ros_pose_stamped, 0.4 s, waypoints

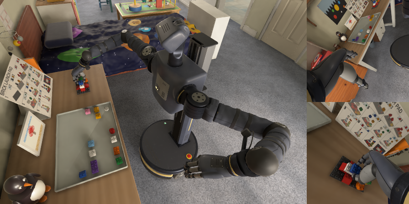R 507 -530 64, 0 -1 -100, 99 -11 0, 18, tips 16 24 124, 15 69 125, 7 46 63, -10 43 56, -22 42 51. L 222 470 284, 0 0 -100, -71 70 0, 96, tips 15 12 123, 21 -106 124, 4 -106 125, -13 -107 122, -28 -104 102. Base. Camera 499 571 902, -33 -58 -74, -88 48 2
right_pose: {position: {x: 0.5065, y: -0.5296, z: 0.0639}, orientation: {x: 0.747, y: 0.665, z: -0.003, w: 0.004}}
right_gripper: {position: 0.0183}
right_thumb: {thumb_x: 0.0158, thumb_y: 0.0240, thumb_z: 0.1241}
right_index: {index_x: 0.0150, index_y: 0.0690, index_z: 0.1253}
right_middle: {middle_x: 0.0066, middle_y: 0.0455, middle_z: 0.0626}
right_ring: {ring_x: -0.0103, ring_y: 0.0427, ring_z: 0.0556}
right_little: {little_x: -0.0220, little_y: 0.0417, little_z: 0.0509}
left_pose: {position: {x: 0.2225, y: 0.4701, z: 0.2842}, orientation: {x: -0.384, y: 0.923, z: -0.002, w: 0.000}}
left_gripper: {position: 0.0960}
left_thumb: {thumb_x: 0.0151, thumb_y: 0.0120, thumb_z: 0.1231}
left_index: {index_x: 0.0211, index_y: -0.1057, index_z: 0.1242}
left_middle: {middle_x: 0.0040, middle_y: -0.1062, middle_z: 0.1253}
left_ring: {ring_x: -0.0125, ring_y: -0.1069, ring_z: 0.1216}
left_little: {little_x: -0.0281, little_y: -0.1044, little_z: 0.1022}
base: {forward: 0.0000, left: 0.0000, turn_left: 0.000}

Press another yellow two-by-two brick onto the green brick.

right_pose: {position: {x: 0.5059, y: -0.5287, z: 0.0666}, orientation: {x: 0.747, y: 0.665, z: -0.004, w: 0.004}}
right_gripper: {position: 0.0321}
right_thumb: {thumb_x: 0.0157, thumb_y: 0.0145, thumb_z: 0.1241}
right_index: {index_x: 0.0151, index_y: 0.0779, index_z: 0.1254}
right_middle: {middle_x: 0.0066, middle_y: 0.0445, middle_z: 0.0686}
right_ring: {ring_x: -0.0103, ring_y: 0.0414, ring_z: 0.0600}
right_little: {little_x: -0.0221, little_y: 0.0405, little_z: 0.0551}
left_pose: {position: {x: 0.2224, y: 0.4702, z: 0.2841}, orientation: {x: -0.384, y: 0.923, z: -0.002, w: 0.000}}
